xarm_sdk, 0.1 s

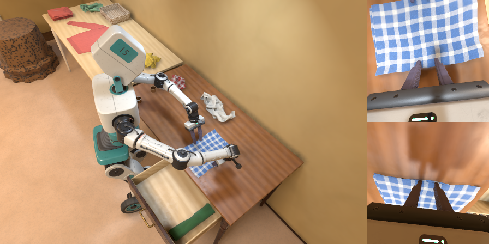R 544 -378 797, -9 33 -94, -96 -27 -1, 36. L 492 -183 797, 10 -33 -94, -96 -28 0, 39. Base. Camera 52 -1027 2118, 23 60 -77, 94 -33 3
right.set_servo_cartesian([544.2, -377.7, 797.1, -179.5, 20.1, -74.0])
right.set_gripper_position(238)
left.set_servo_cartesian([492.3, -182.7, 796.8, -179.9, -19.9, -73.9])
left.set_gripper_position(260)
base.move(0.0, 0.0, 0.0)

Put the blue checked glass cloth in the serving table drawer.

right.set_servo_cartesian([544.2, -376.7, 794.1, -179.5, 20.1, -74.0])
right.set_gripper_position(198)
left.set_servo_cartesian([493.3, -183.7, 792.8, -180.0, -19.8, -73.9])
left.set_gripper_position(207)
base.move(-0.2, 0.0, 0.0)
